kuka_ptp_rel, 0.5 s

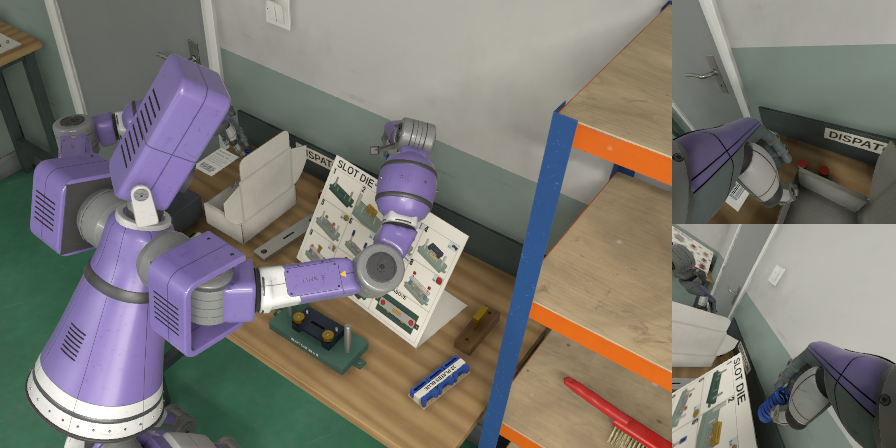R joints 105 39 -49 75 88 -72 -18, 641 -157 359, 17 19 -97, 65 72 25, 20, tips 15 28 125, 25 62 126, 6 64 125, -10 44 56. L joints 94 64 -72 99 49 -64 97, 605 327 173, 27 -36 -90, -69 -72 8, 29, tips 15 -25 125, 24 -69 125, 6 -69 125, -10 -40 66. Torso joints 440. Base. Camera -476 -976 1398, 56 49 -67, 66 -75 -1

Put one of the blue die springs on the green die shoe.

R: PTP_REL {A1 0.27, A2 -0.03, A3 -0.15, A4 -0.03, A5 -0.06, A6 -0.49, A7 0.16}
R: GRIP(5.8)
L: PTP_REL {A1 0.00, A2 0.09, A3 0.01, A4 0.15, A5 -0.02, A6 -0.02, A7 0.06}
L: GRIP(28.2)
SET_base({forward 3.9, left 82.7, turn_left -7.00})
